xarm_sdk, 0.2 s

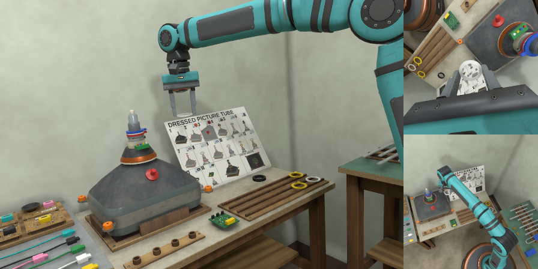R 681 304 318, 0 -1 -100, 34 94 -1, 50. Camera -206 680 433, 88 -43 -20, -45 -89 -10
arm.set_servo_cartesian([681.3, 303.5, 317.6, -179.7, 0.2, 160.0])
arm.set_gripper_position(386)

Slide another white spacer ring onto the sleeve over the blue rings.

arm.set_servo_cartesian([695.8, 358.3, 354.9, -179.9, -0.2, 155.0])
arm.set_gripper_position(323)
